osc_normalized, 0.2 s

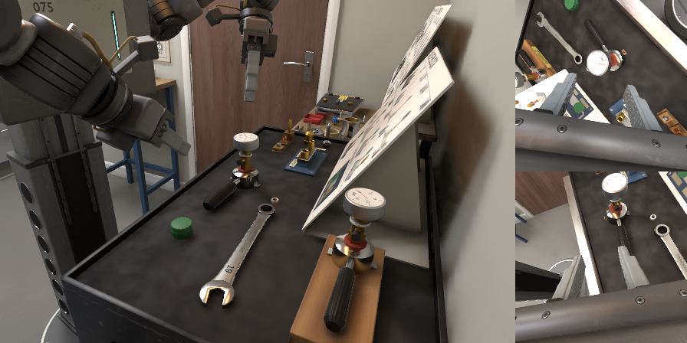R 458 -71 131, -6 74 -67, 100 8 0, 46. L 463 139 179, 26 -43 -86, -55 67 -50, 66. Camera 845 -392 337, -49 74 -46, 82 57 4

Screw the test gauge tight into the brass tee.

done
